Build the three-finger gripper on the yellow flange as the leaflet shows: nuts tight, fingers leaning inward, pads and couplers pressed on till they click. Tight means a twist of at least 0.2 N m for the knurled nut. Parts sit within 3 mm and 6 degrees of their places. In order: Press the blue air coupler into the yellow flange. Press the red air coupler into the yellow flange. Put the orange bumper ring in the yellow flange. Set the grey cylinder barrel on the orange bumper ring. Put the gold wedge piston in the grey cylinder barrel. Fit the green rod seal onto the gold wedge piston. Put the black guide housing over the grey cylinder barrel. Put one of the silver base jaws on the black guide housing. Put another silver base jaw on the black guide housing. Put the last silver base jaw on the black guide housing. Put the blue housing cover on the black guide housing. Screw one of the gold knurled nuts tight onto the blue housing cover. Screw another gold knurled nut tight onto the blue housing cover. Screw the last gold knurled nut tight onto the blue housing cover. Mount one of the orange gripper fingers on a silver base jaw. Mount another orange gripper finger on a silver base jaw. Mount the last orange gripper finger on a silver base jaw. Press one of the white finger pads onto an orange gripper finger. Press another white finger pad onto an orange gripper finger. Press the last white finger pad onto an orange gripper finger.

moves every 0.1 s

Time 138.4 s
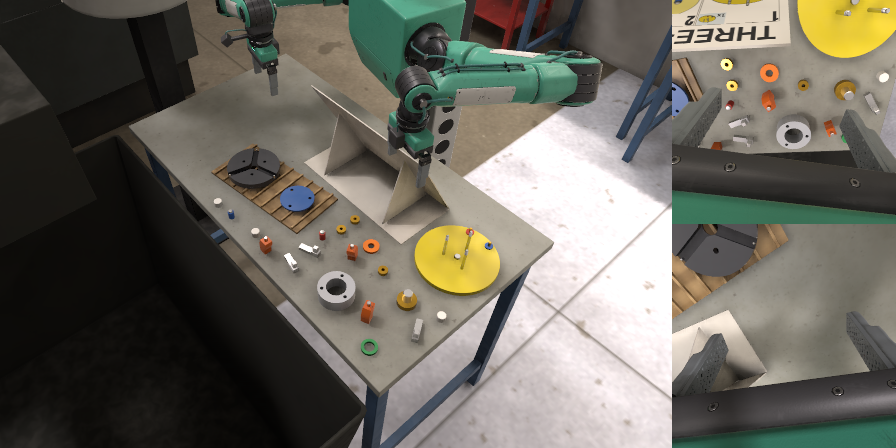C550 R444738581500600500454500589110e414715662 L536724478500600500546500411110e625680503

R501499502 L501499502
R500498501 L501498502
R500495501e500496499 L501495501e498496498
R501491501e500492499 L500490501e498492498
R501487502e500488500 L500486502e498488498
R501483502e500485500 L501483502e499484499
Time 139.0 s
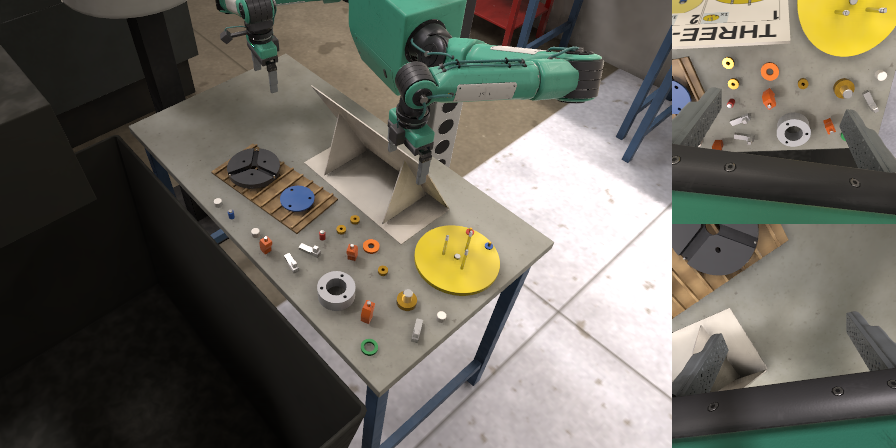C550 R444735581500600500454500589110e414712662 L536721478501600500546500411110e625677502

R500479502e500480499 L501479502e499480499
R500476502e500478499 L501475502e498479499
R500474501e500477498 L501473501e498479499
R501475501e501478498 L501475501e498479498
R501476501e500478499 L500476501e498479498
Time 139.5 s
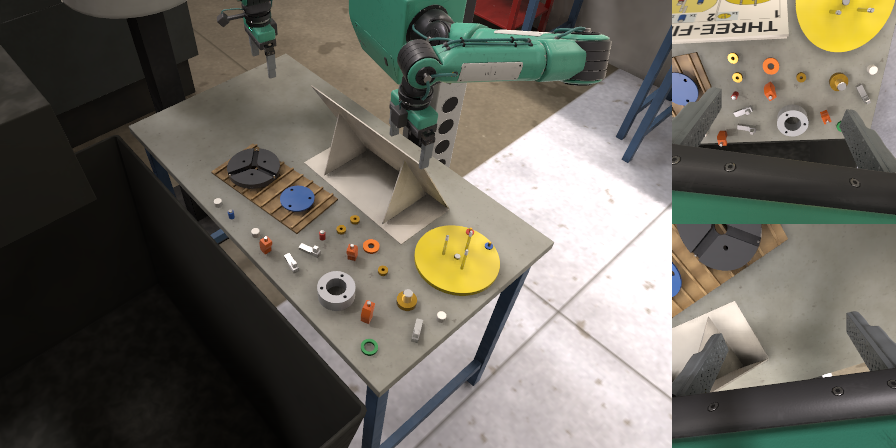C550 R444722581500600500454500589110e414700662 L536708478501600500546500411110e625665503

R501478502e500479499 L500478502e498479498
R500479502e500480500 L501478502e499479499
R500478502e500480499 L501477502e499479499
R501479502e500480499 L501478502e498480498
R501478502e500479499 L501478502e498479498
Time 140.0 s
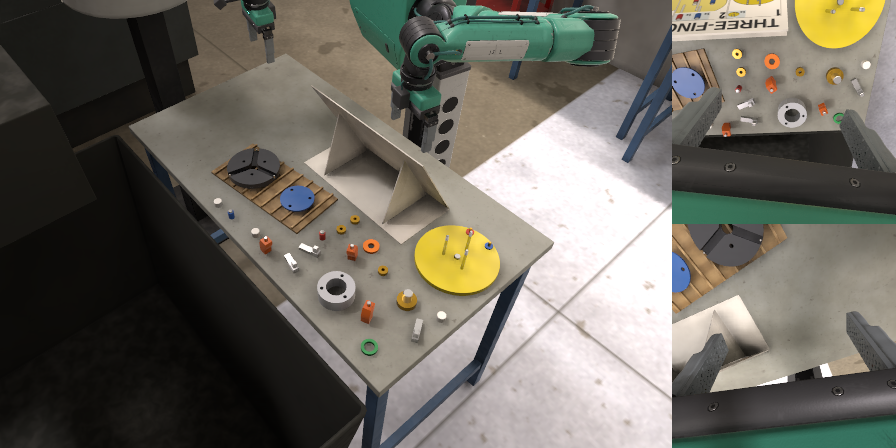C550 R444711581500600500454500589110e414689662 L536697478501600500546500411110e625654503

R500477501e500478499 L501477502e498478499
R500478501e500479499 L500478502e498479499
R501480502e500481499 L500479502e498481498
R501480502e500481499 L501479501e498481498
R501479502e500480499 L501479501e499480498
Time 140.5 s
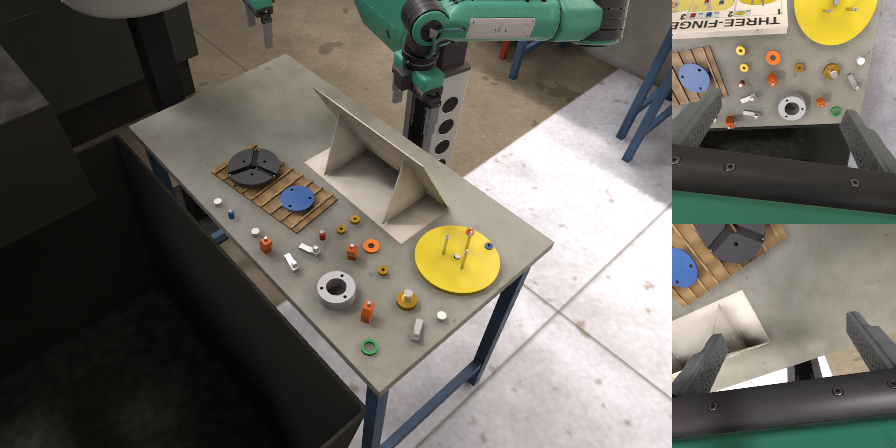C550 R444700581500600500454500589110e414678662 L536686478501600500546500411110e625643503

R501478502e500479499 L501478502e498479498
R500477502e500478499 L501476502e498478498
R500476502e500477499 L501476502e498478499
R500478502e500479499 L500478502e498479499
R501480502e500481499 L500480502e498481498
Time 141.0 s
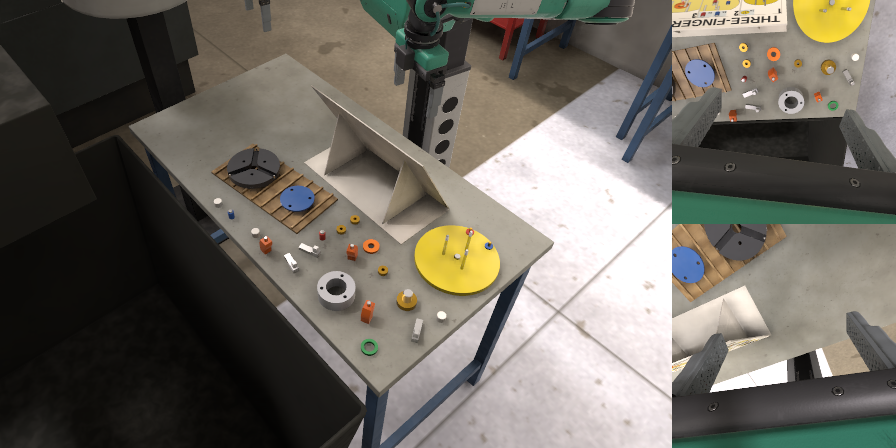C550 R444688581500600500454500589110e414666662 L536674478501600500546500411110e625631503

R501480501e500481499 L501479502e498481498
R501479501e500480499 L501478502e499480498
R501477502e500479499 L501477502e498479499
R501479502e500481499 L501479502e498481498
R500480502e500481499 L501480502e498481498
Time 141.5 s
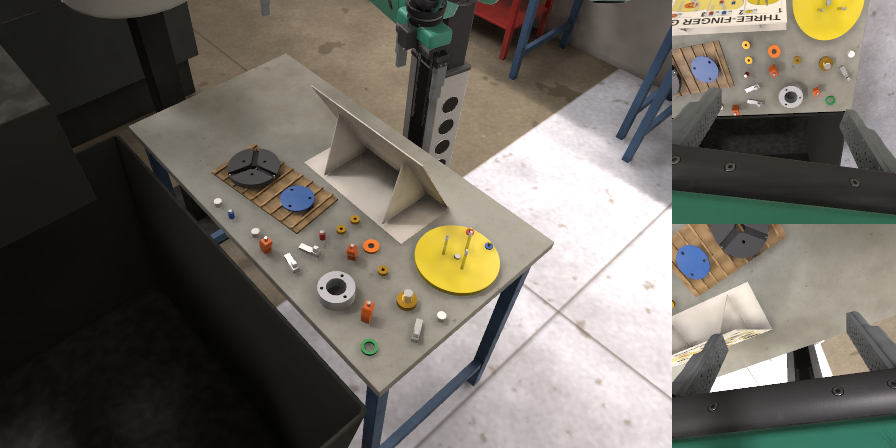C550 R444677581500600500454500589110e414655662 L536663478501600500546500411110e625620503

R500479502e500480499 L501479502e498480498
R500478502e500479499 L501478502e498479499
R501479502e500480499 L501479502e498480498
R501480502e500481499 L501480502e498480498
R501482502e500482499 L501481502e498480498
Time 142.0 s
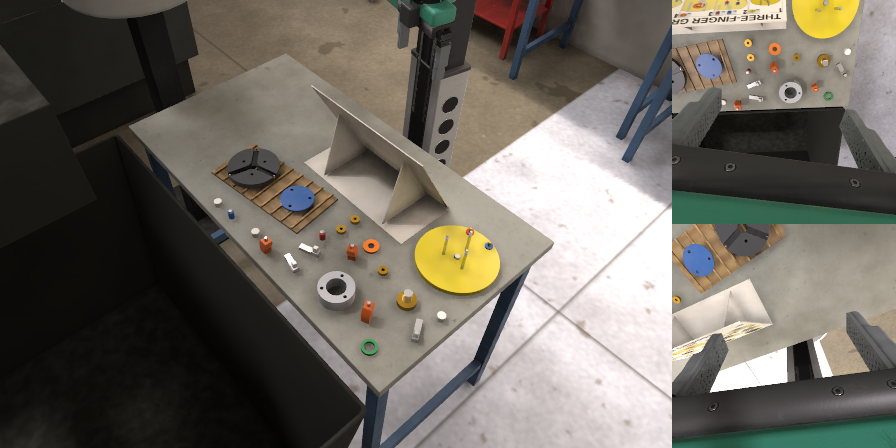C550 R444666581500600500454500589110e414645662 L536653478501600500546500411110e625609503

R501486502e500484500 L501485502e498483498
R500490502e500489500 L501489502e498489498
R500494501 L500494502e498495498
hold
L501498501
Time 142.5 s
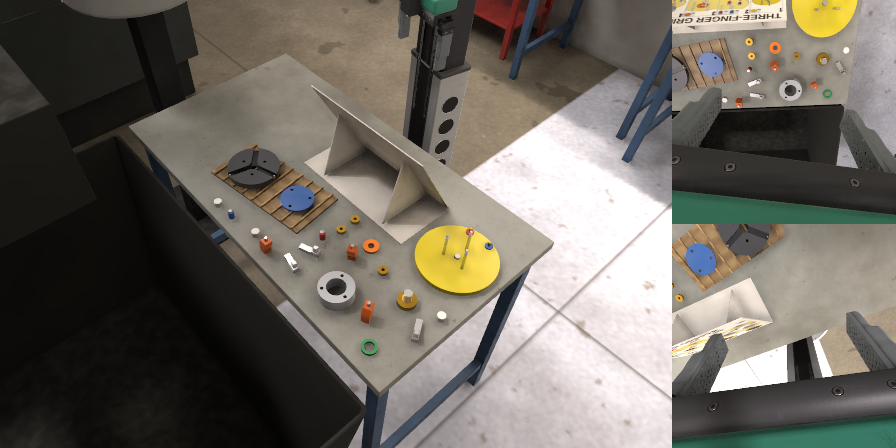C550 R444662581500600500454500589110e414640662 L536648478501600500546500411110e625604503

R501498502
hold
hold
B502501502
B511504510
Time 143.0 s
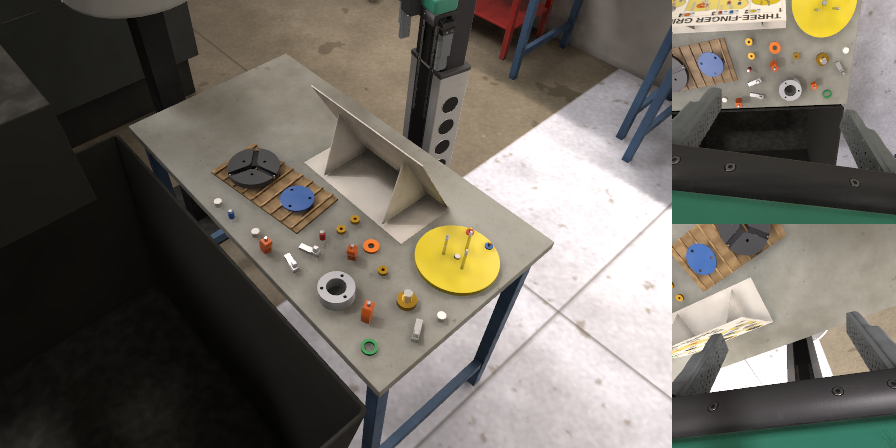C550 R444662581500600500453500588110e414640662 L536648478501600500546500411110e625604503

L500499501 B523508520
B534513530
B542517538
B547519543
B548518543
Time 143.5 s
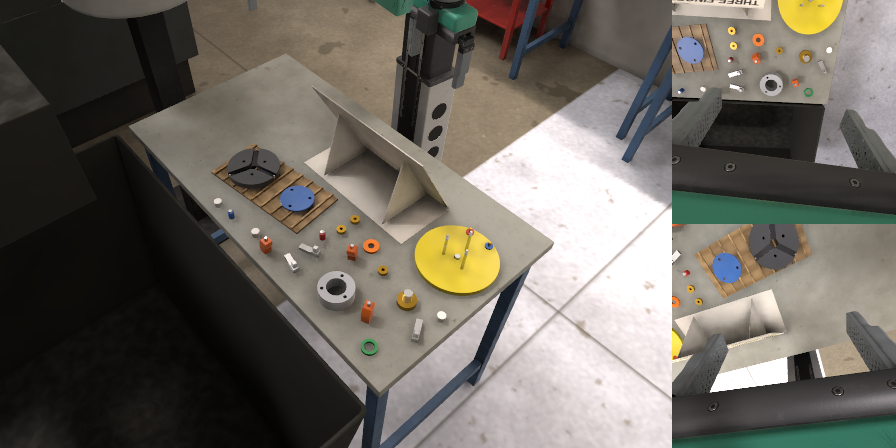C550 R439662552500600500444500583110e400640630 L541648461501600500556500417110e628604496

B544517540
B537514534
B526510524
B514506513
hold
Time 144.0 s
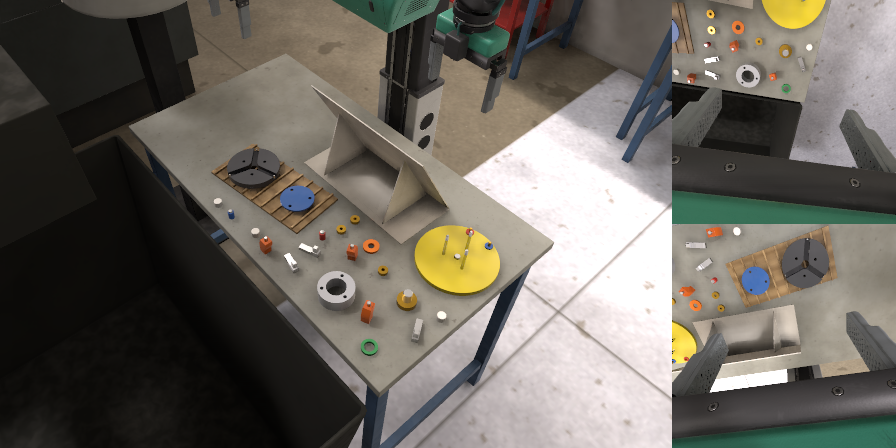C550 R438662526500600500435500576110e390639600 L549648446500600501565500424110e632604492

hold
hold
hold
hold
hold
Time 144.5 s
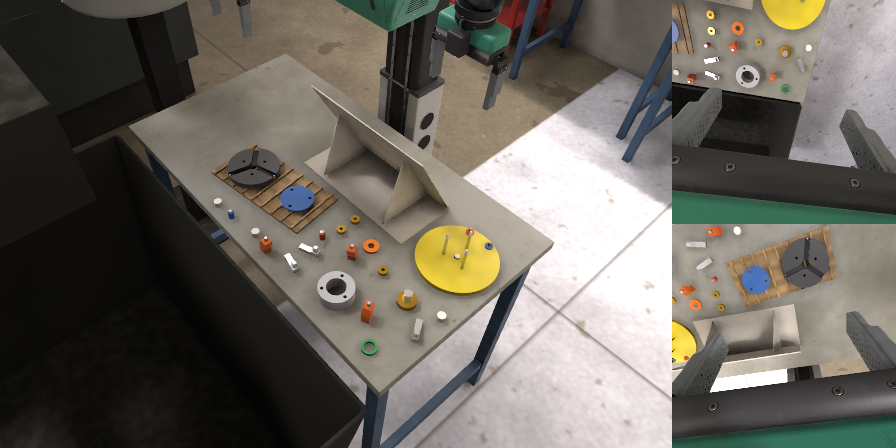C550 R438662527500600500435500576110e390639600 L550648447501600500565500424110e631604491

hold
hold
hold
hold
hold
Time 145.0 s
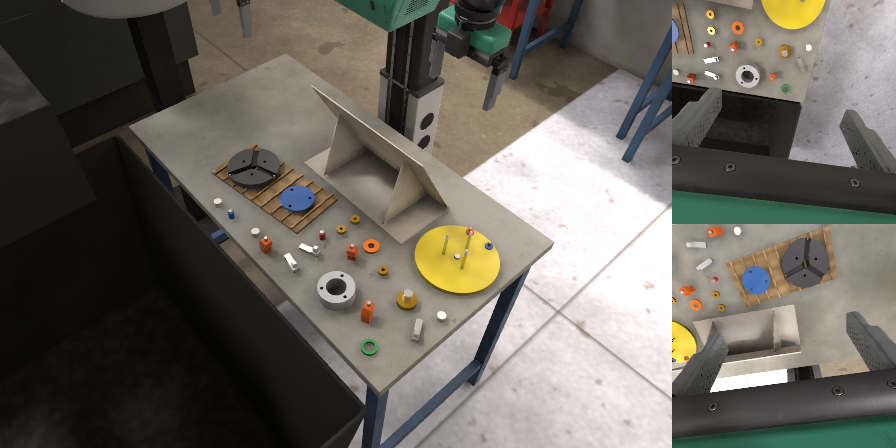C550 R438662527500600499435500576110e390639600 L550648448500600500565500424110e632604491

L499502500
L496506499501500502500
L493511499502499504500
L489516499502499505500
L485522498503499506500
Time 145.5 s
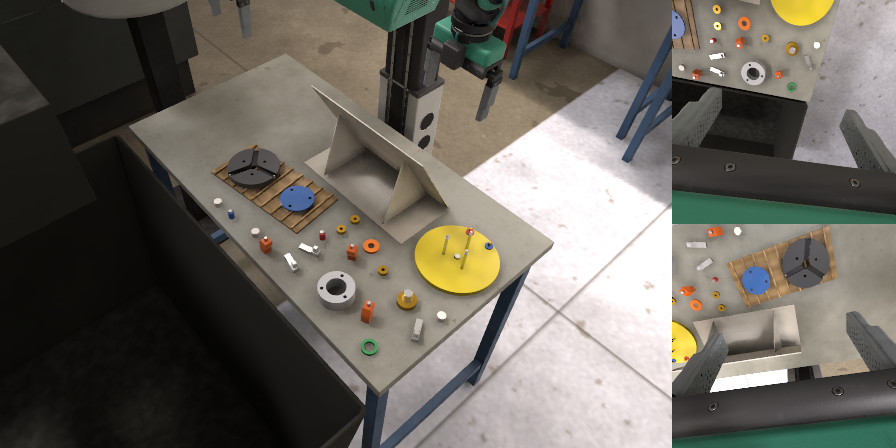C550 R438662527500600500435500576110e390639600 L547653446496600503565505424110e631607489

L480529497504498508500
L476535497505497510500
L472539498506497511500
L468544501507497512500
L464548504508496512500
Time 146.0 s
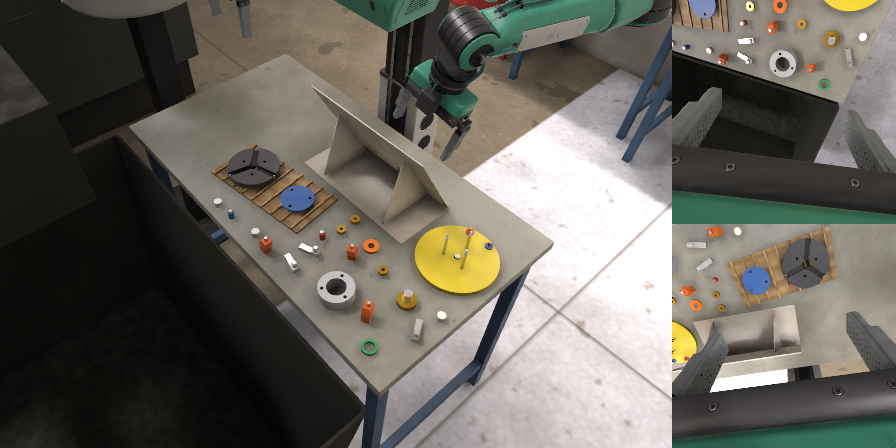C550 R438662527500600500435500576110e390639600 L533673444478597513566525429110e628621480

L461551507508495513500
L459553510509494513500
L459554512510494511500
L461554512510494508500
L464553512509494504500e476555485
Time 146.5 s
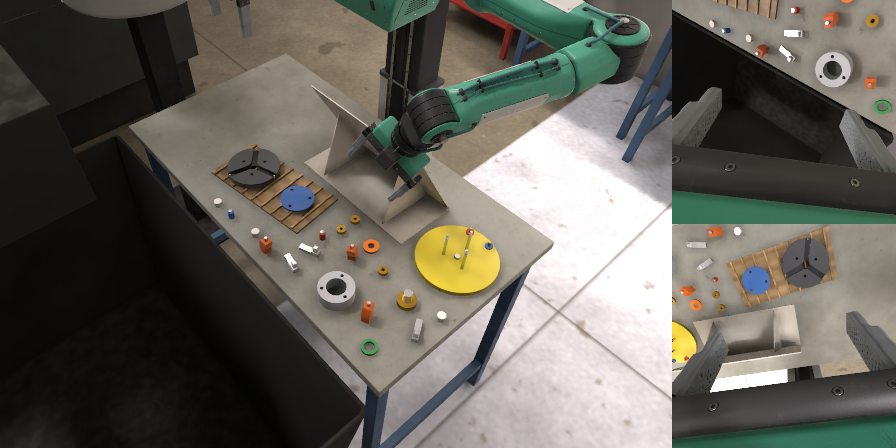C550 R438662527500600500435500576110e390639600 L512701448458587526566549443110e621644471

L465551513509495501500e471550486
L462549516508497498500e465548486
L459550520508498497500e459548487
L455548525507500496500e455545489
L453546530505501495500e448541490
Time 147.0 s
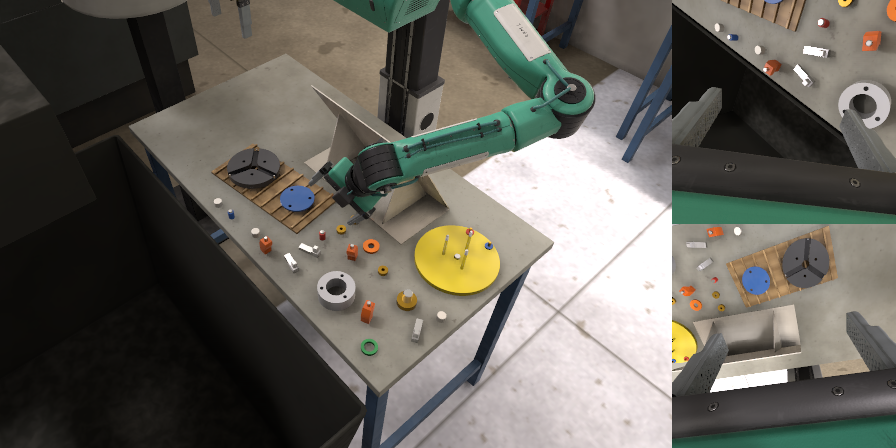C550 R438662527500600500435500576110e390639600 L491729457459583538570555455110e602670464

L451542535503502494500e446537493
L451539538502503494500e443533495
L451536541501504494500e440527497
L452532542499505494500e438522499
L453527543497506494500e437518502
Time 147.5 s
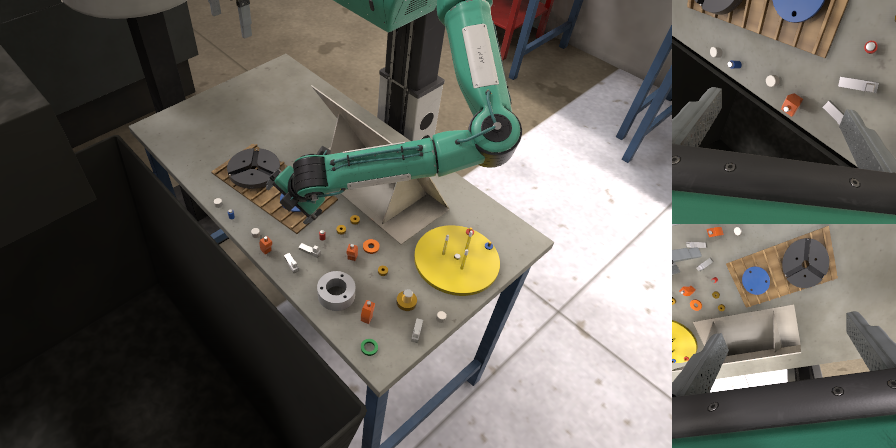C550 R438662527500600500435500576110e390639600 L464750477471585543573549452110e572685462

L455524543496506494500e438513505
L458520541494506494500e439508507
L461515537493507495500e441503508
L465511531491507495500e443499509
L468507524489506494500e446495511
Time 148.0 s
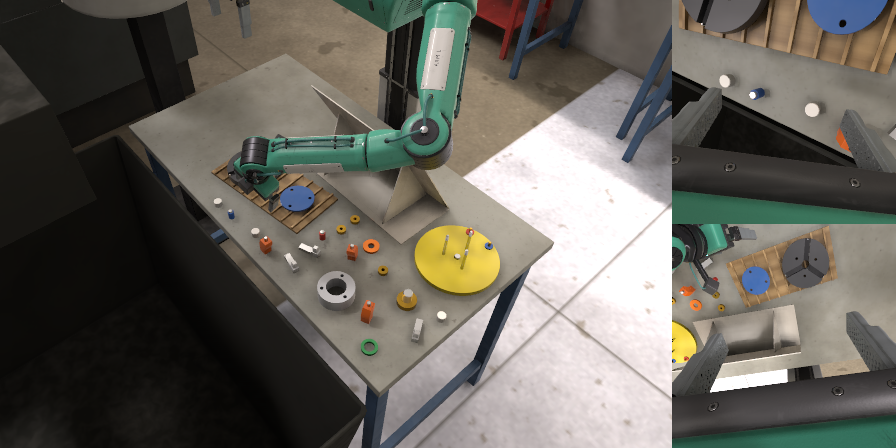C550 R438662527500600500435500576110e390639600 L442761497486592536571535438110e540689465

L471503517488505494500e449491511
L474499512487505495500e454488511
L477496508487505496500e458486511
L479494505487504497500e463487512
L482494502488503497500e468488512
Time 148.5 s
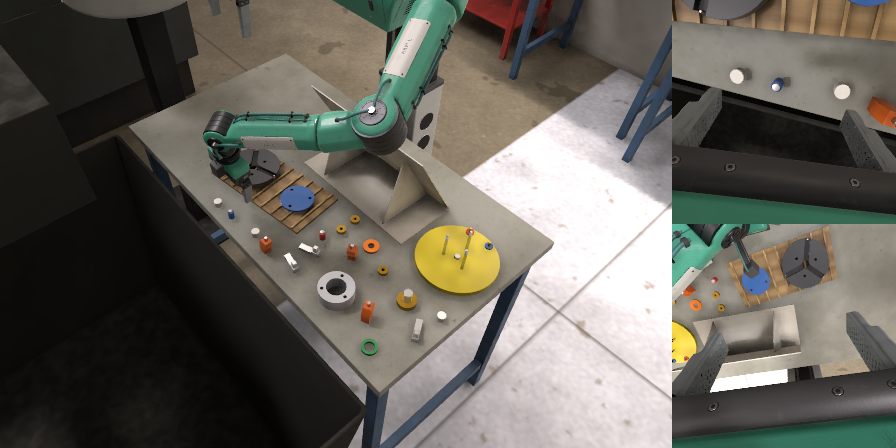C550 R438662527500600500435500576110e390639600 L428761502497599515567513427110e517683470

L485494502490502498500e473490511
L488493501492501498500e478491509
L491494501493501499500e483493507
L494496501495501500500e488496506
Le493498504
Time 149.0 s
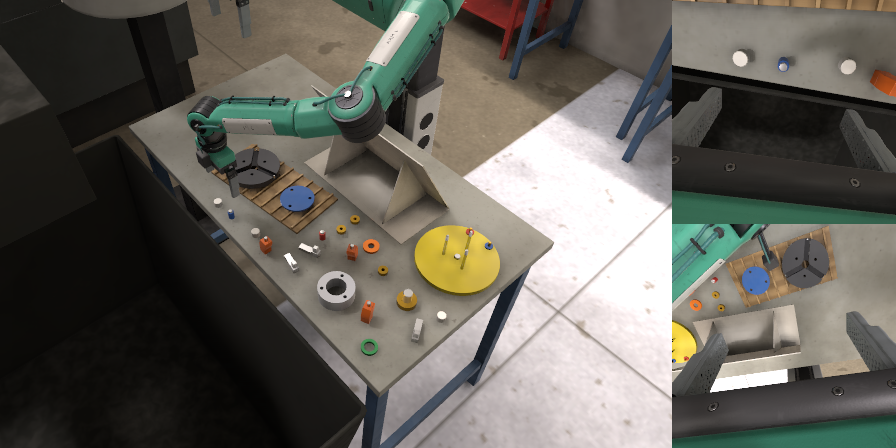C550 R437662527500600499435500576110e390639600 L422759503500600501565501424110e508678474

L500498500
hold
hold
hold
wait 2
L502499501
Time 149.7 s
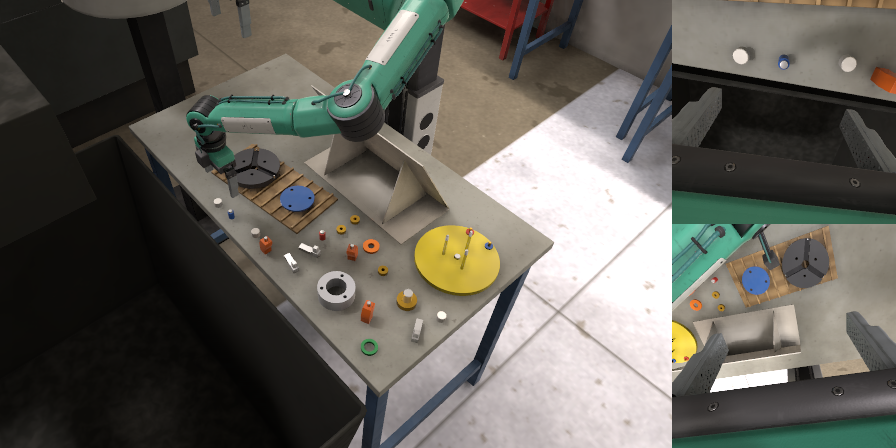C550 R438662527500600499435500576110e390639600 L421758502500600500565501424110e507678474

L502498502
hold
hold
hold
L501509501500500500460
L501520500499500499460
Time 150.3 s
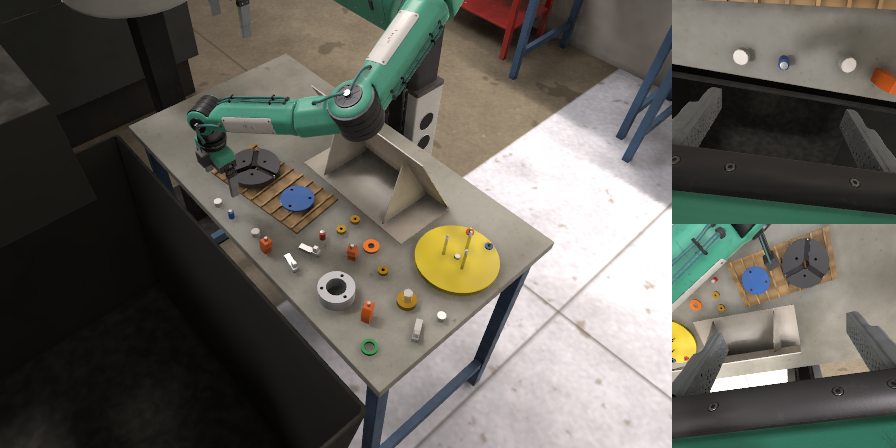C550 R438662527500600499435500576110e390639600 L422759503500600500565501424104e507678474

L502530500499500499460
L501535501500500500460
L501535500500500501471
L501531500
L502523500
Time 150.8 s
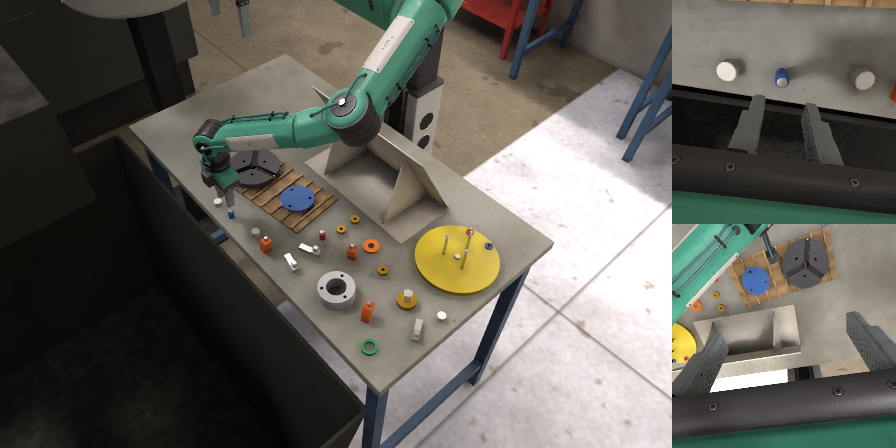C550 R438662527500600499435500576110e390639600 L422777502500600500565500424035e506687481

L501516501e494506508
L501508501
hold
hold
hold
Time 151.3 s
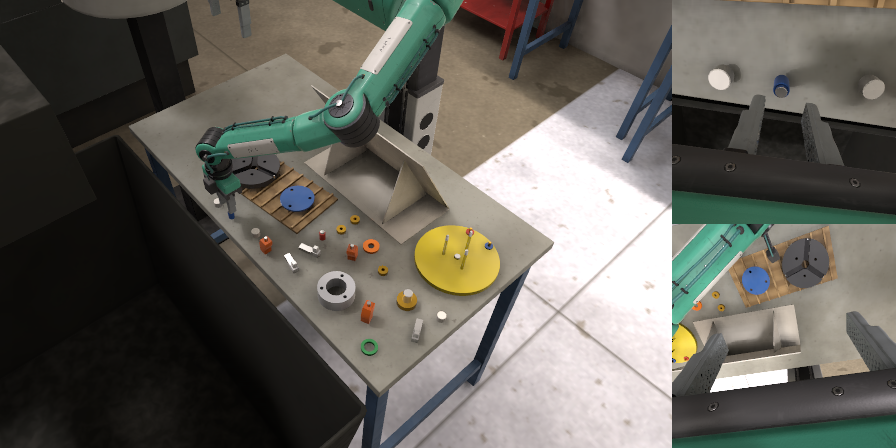C550 R438662527500600499435500576110e390639600 L422782502500600500565500424035e505689482

L502505503
L502512505
L502518505
L501518503
L501516502
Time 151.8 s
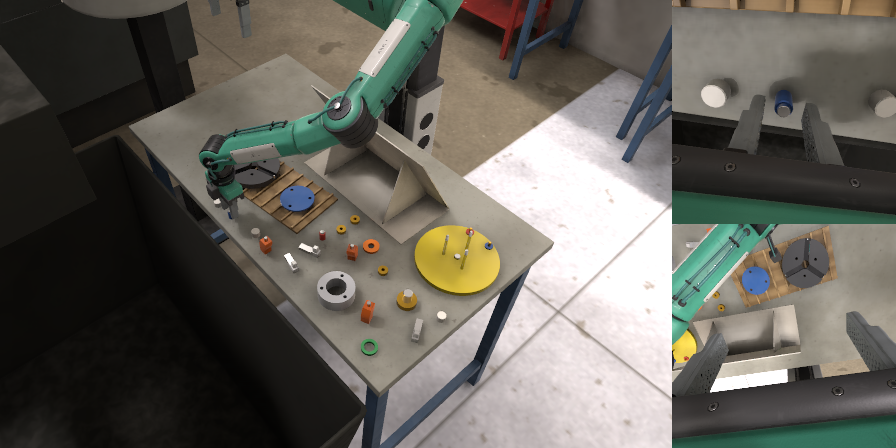C550 R438662527500600499435500576110e390639600 L422790504500600500565500424035e505693486

L501511501
L501505500
hold
hold
L501499501500500499465
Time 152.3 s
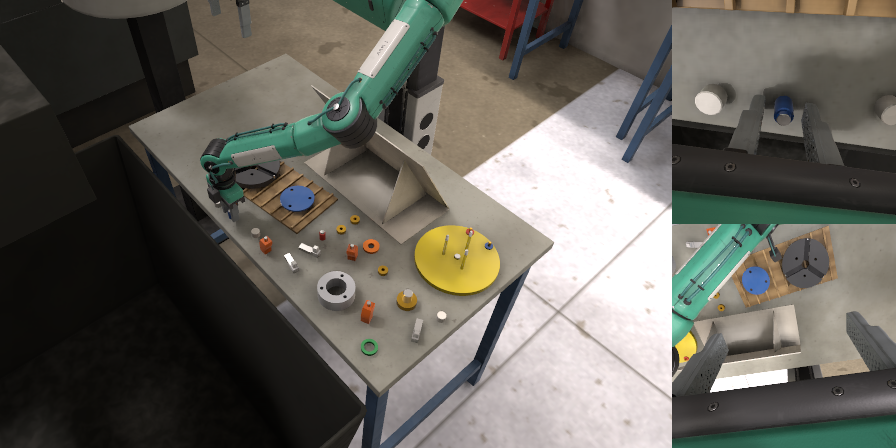C550 R438662527500600499435500576110e390639600 L422792504500600500565500424031e504694487

hold
hold
hold
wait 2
L503486500
L507473499
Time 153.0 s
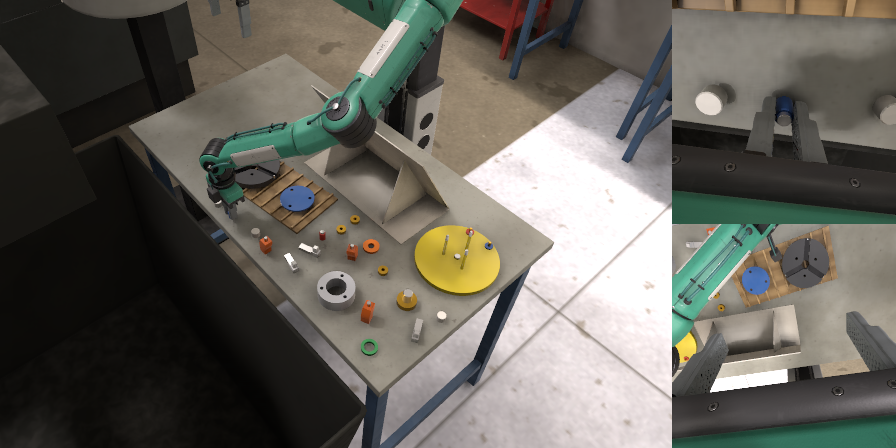C550 R437662527500600499435500576110e390639600 L422790504501600500565499424016e504694486

L519466494e517482473
L532467488e528481467
L543472484e538482465
L548477482
L550480481
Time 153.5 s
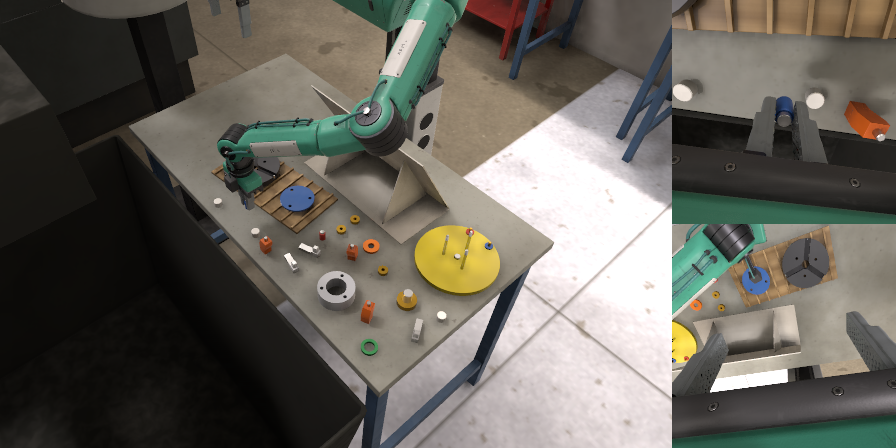C550 R438662527500600499435500576110e390639600 L439775497500600500565500424016e521684469

L550482481
L551484482
L551484482e547484481
L551484481500500500500e547481483
L551484481e548482487
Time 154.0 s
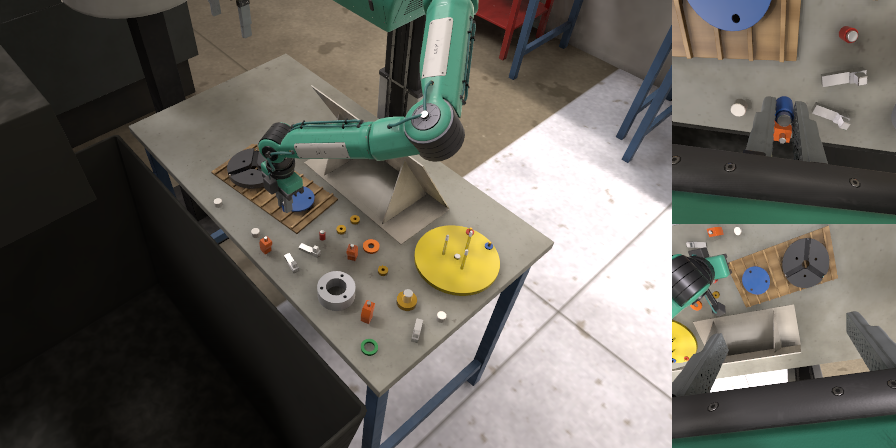C550 R438662527500600499435500576110e390639600 L466766487500600500565500424016e547676458

L551484482e549482490
L550483482
L549483482
L549483482
L550484482
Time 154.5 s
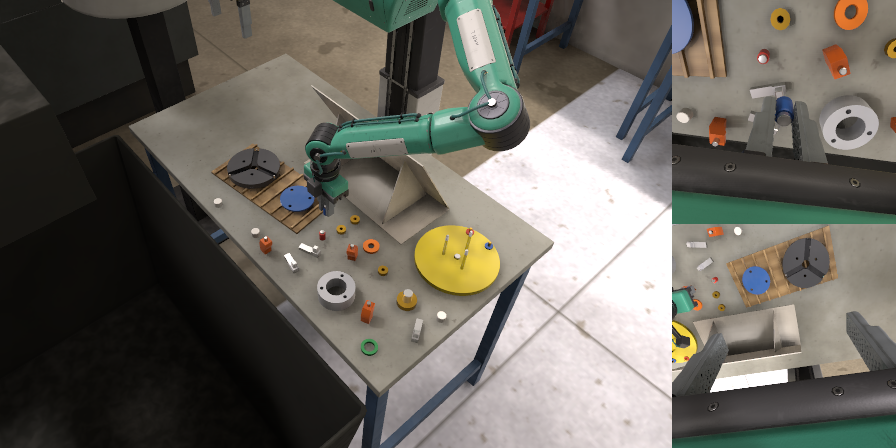C550 R438662527500600500435500576110e390639600 L492757476500600500565500424016e576666455

L550484482
L550484482
L550484483
L551486484
L552488486
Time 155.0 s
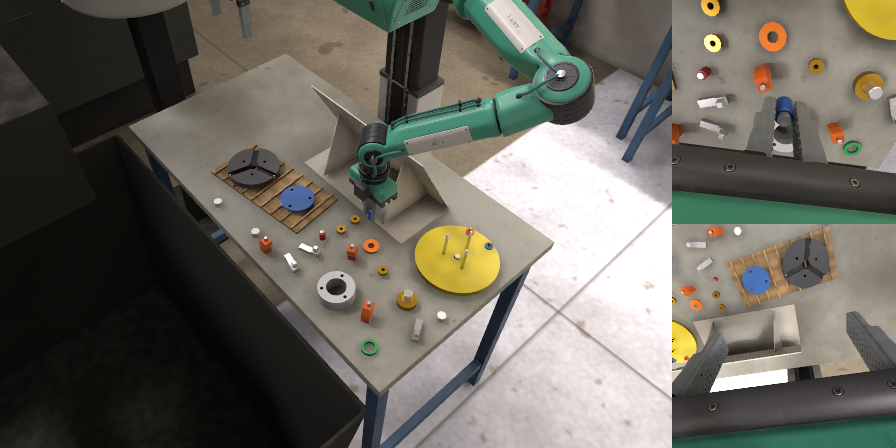C550 R438662527500600500435500576110e390639600 L519749466500600500565500424016e604654461

L553491488
L554494492
L555499496
L555503500
L555508504
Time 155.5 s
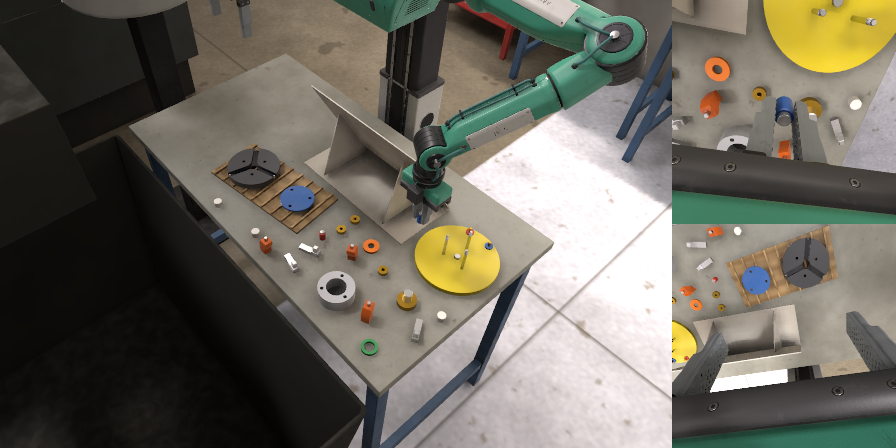C550 R438662527500600500435500576110e390640600 L548748462500600500565500424016e626642475

L554511508e525482523
L552515512e522485522
L550518514
L549521516
L548523517
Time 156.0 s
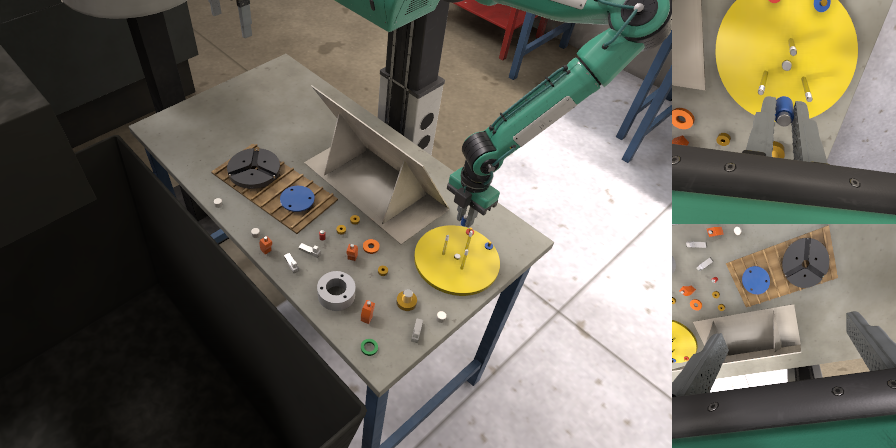C550 R438662527500600500435500576110e390639600 L576757467500600500565500424016e636633486

L546526517
L543529516
L535532513
L525534510
L513529506500500499500
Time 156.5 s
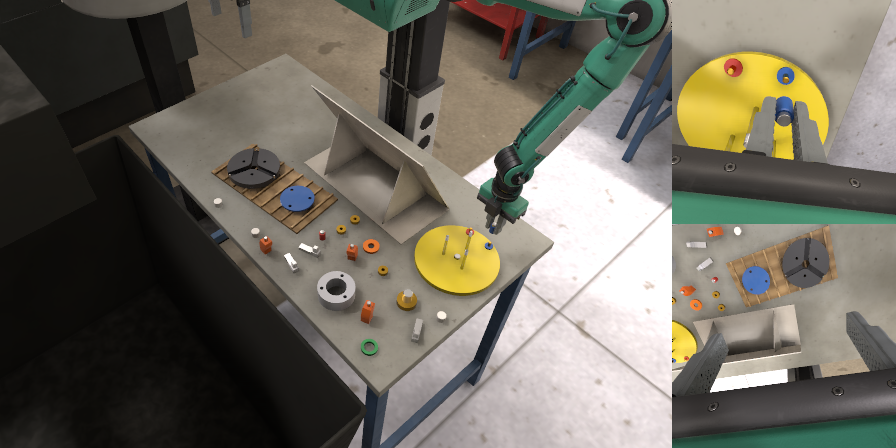C550 R438662527500600500435500576110e390639600 L596774474500600500565500424016e634634484

L504521502
L501511501
L501503502
hold
hold
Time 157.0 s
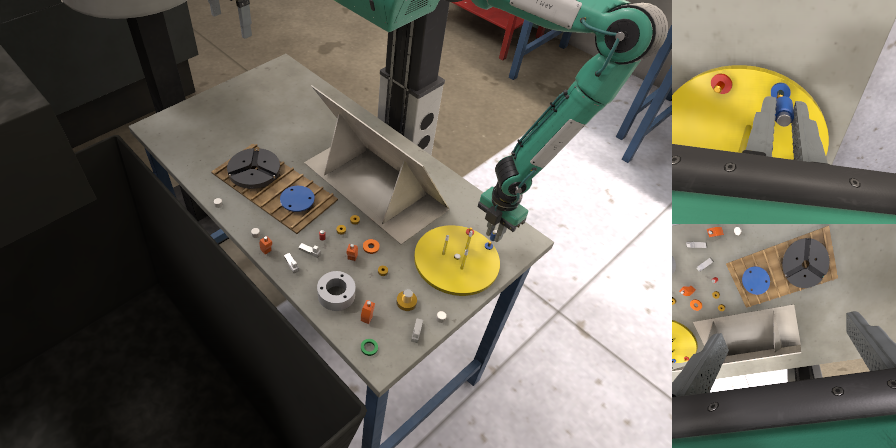C550 R438662527500600500435500576110e390639600 L597780475501600500565500424016e631638480

hold
hold
L499500501
hold
L499499502
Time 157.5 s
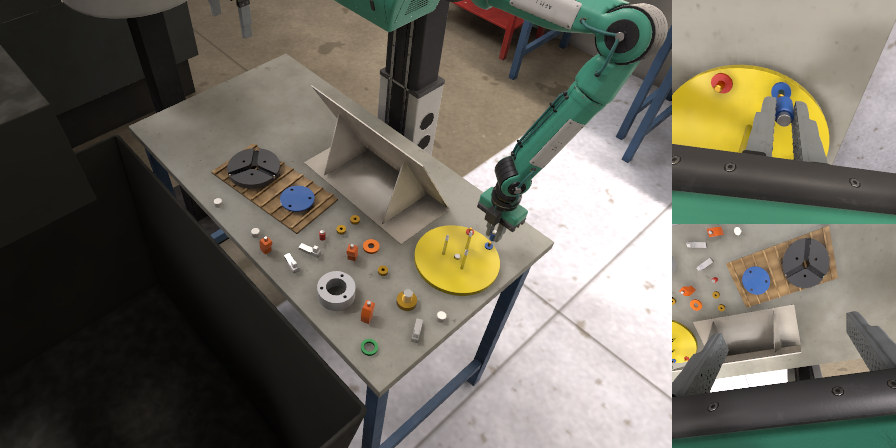C550 R438662527500600500435500576110e390639600 L597780474501600500565500424016e631639480

hold
hold
hold
L499505502
L498511502
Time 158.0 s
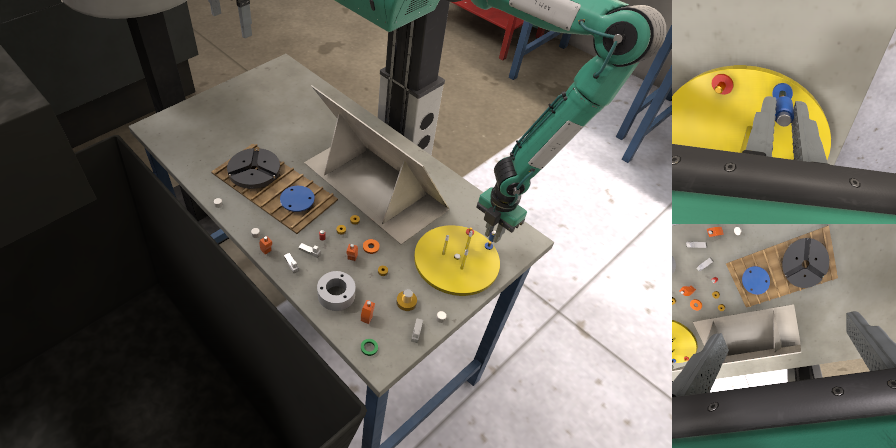C550 R438662527500600500435500576110e390639600 L596782475501600500565500424016e630639479

L499511501
L500507501
L500505502
L500505502
L500505502
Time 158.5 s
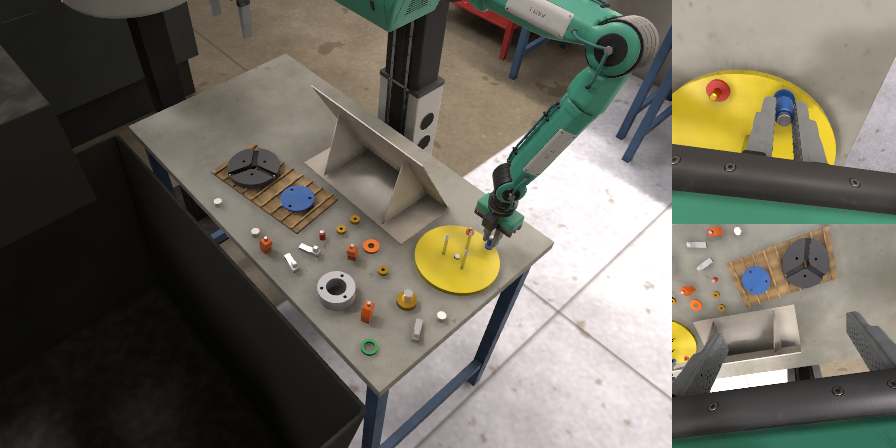C550 R438662527500600500435500576110e390639600 L596786475501600500565500424016e627643476

L500505501
L500505501
L500504502
L500503502
hold
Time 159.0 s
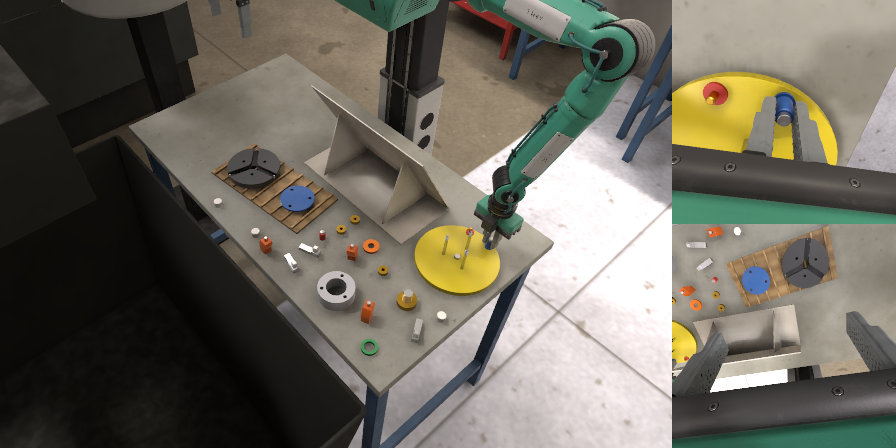C550 R438662527500600499435500576110e390639600 L596787475501600500565500424016e626644475

hold
hold
L500500502
L500498502
hold
hold
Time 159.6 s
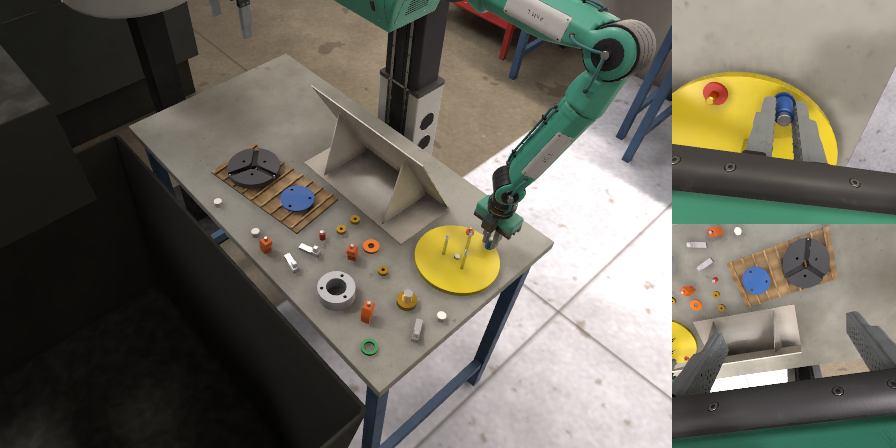C550 R438662527500600500435500576110e390640600 L596787475500600500565500424016e626644475

hold
hold
L500498502499500500515
L500498502499500500511
L500498501500500500500
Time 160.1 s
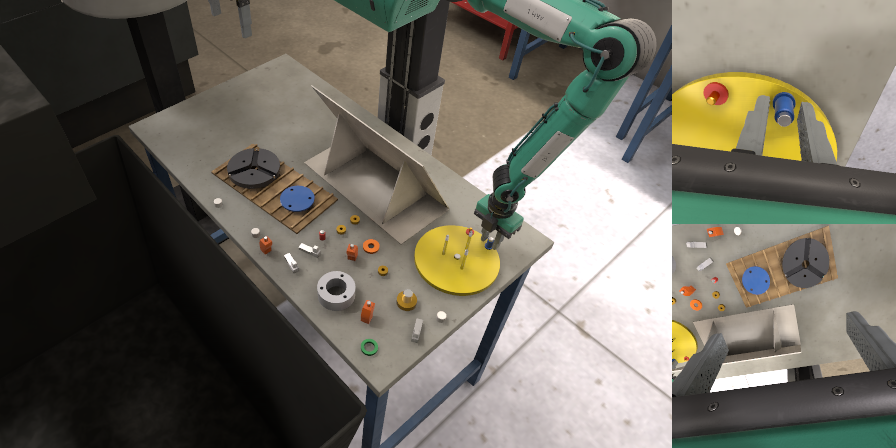C550 R438662527500600500435500576110e390639600 L596787475500600500565499424027e626644475

hold
L500497501
L500486502
L499473501500500500508
L493463498
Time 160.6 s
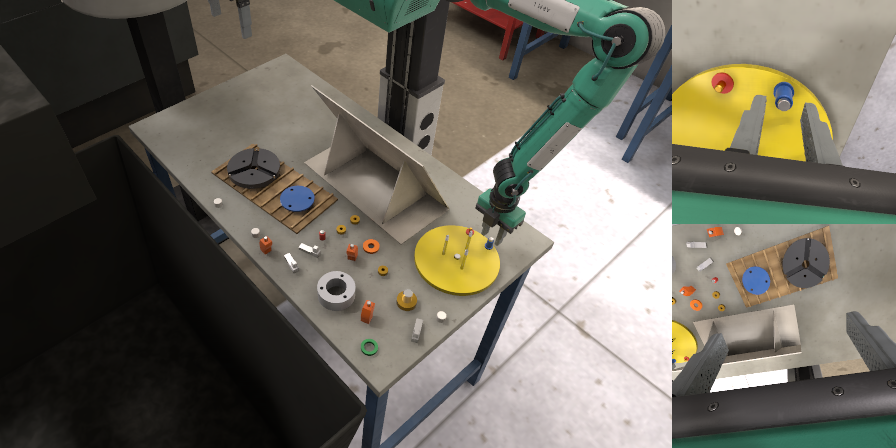C550 R438662527500600500435500576110e390639600 L595780474500600500565500424035e630640479

L483459495
L472460491
L464463487
L460467484
L458469483
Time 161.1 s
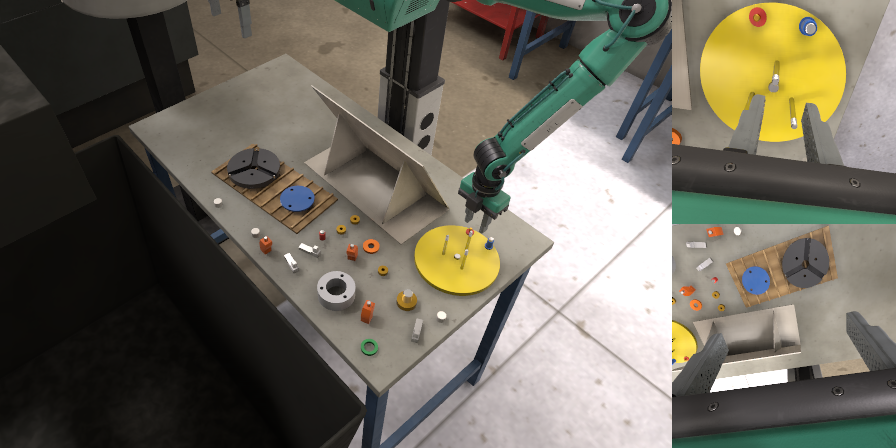C550 R438662527500600500435500576110e390639600 L579760467501600500565500424035e635632485

L456472485
L454475488
L451480491
L448485496
L446492501
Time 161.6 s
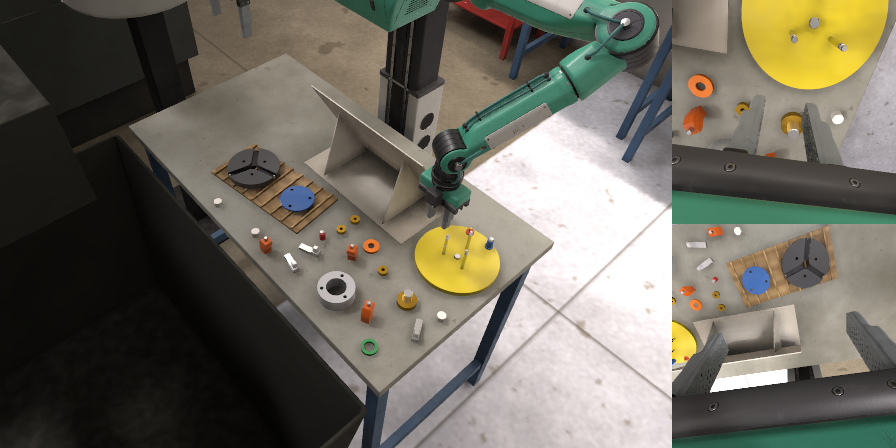C550 R438662527500600500435500576110e390639600 L553749462501600500565500424035e629639478

L447498506
L448504511
L449509515
L450513518
L452515520e453526478
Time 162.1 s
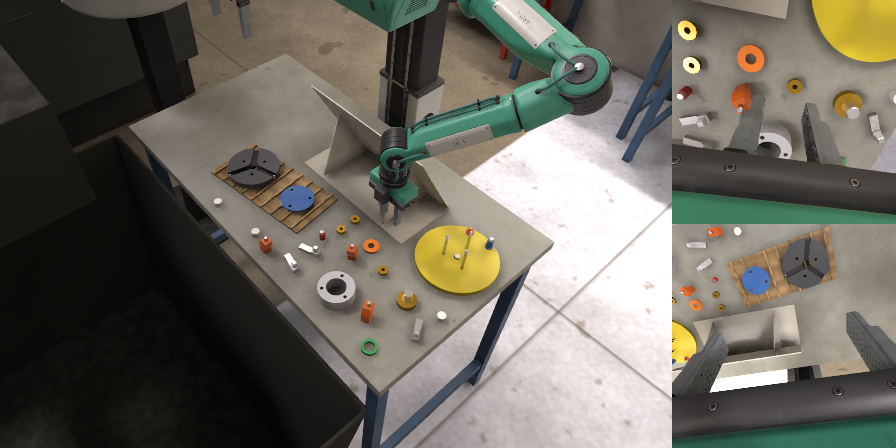C550 R438662527500600500435500576110e390639600 L525754468501600500565500424035e610654464

L452516521500500501500
L453517521
L454519521
L454519521
L455522521
